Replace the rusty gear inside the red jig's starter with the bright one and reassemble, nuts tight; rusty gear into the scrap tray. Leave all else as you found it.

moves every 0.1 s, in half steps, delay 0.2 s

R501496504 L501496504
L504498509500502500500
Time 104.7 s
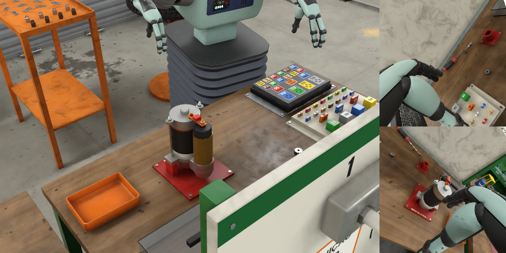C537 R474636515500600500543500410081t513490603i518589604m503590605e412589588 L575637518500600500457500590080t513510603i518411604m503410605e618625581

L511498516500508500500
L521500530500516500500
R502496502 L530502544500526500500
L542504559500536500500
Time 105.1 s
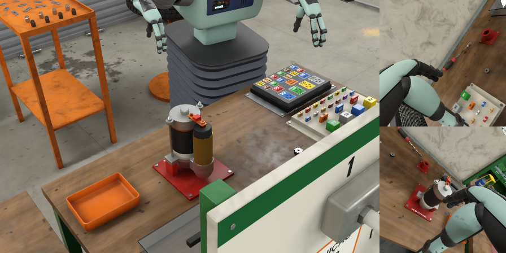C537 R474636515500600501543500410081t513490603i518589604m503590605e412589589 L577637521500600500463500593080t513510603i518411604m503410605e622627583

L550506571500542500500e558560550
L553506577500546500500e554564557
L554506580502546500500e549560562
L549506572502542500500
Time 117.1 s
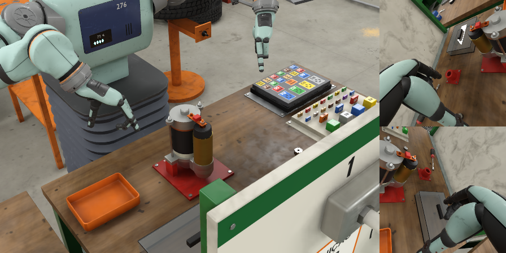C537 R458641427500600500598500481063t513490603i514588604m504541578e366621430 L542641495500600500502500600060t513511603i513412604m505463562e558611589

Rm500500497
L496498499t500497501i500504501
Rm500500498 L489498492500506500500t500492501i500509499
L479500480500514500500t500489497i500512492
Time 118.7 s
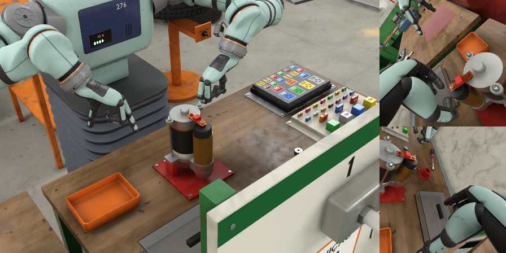C537 R458641427500600500598500481060t513489603i513588604m505537563e365621430 L507649457500600501572500569008t515476591i515446592m505463562e548625536

L493504495t500499500i500501500m500500501
Lt501493497i501506497m500500499
Lt500498500i500499500m500500499
Lt500498499i500502499
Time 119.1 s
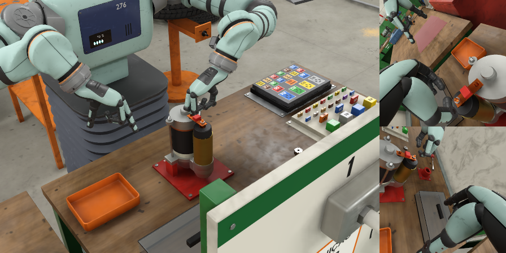C537 R458641427500600500598500481060t513489603i513588604m505537563e365621431 L504652453500600500578500562007t515476591i515448591m505464563e546627532

Lt500501502i499496502m500500501
L502502502t500501501
L501508504
L501518504
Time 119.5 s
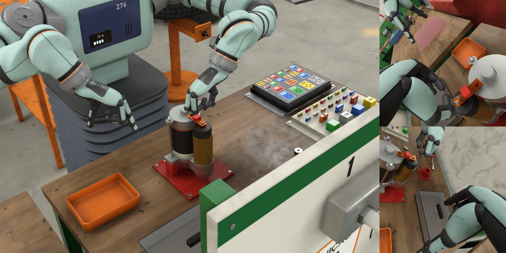C537 R458641427500600500598500480060t513489603i513588604m505537563e365621431 L504652453500600500578500563004t515473590i515449591m505464562e546627532

L501524504
L501524504
L499520504
L499512504
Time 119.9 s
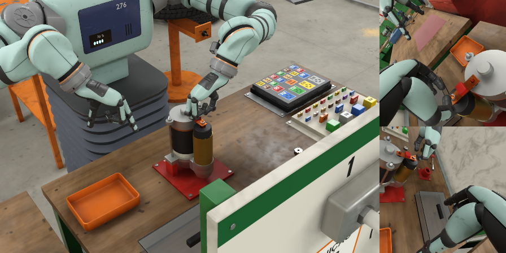C537 R458641427500600500598500481060t513489603i513588604m505537563e365621431 L504657453500600500578500563005t515474591i515448592m505464562e546630533

L500504502t500496500i501503500
Lt500494500i501505500
hold
Lt500501500i500505500
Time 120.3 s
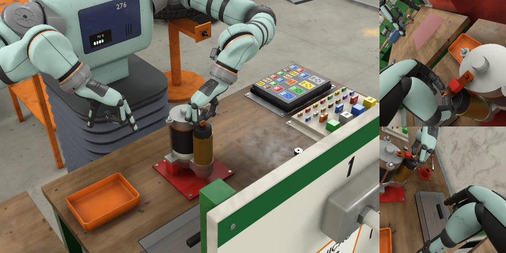C537 R458641427500600500598500481060t513489603i513588604m505537563e365621431 L504659453500600500578500563003t515472591i515449592m505464562e545632533

Li500505500
L500498502t500498498i500503498
Lt501491495i502507495m500500498
Lt502485492i503512491m500500497
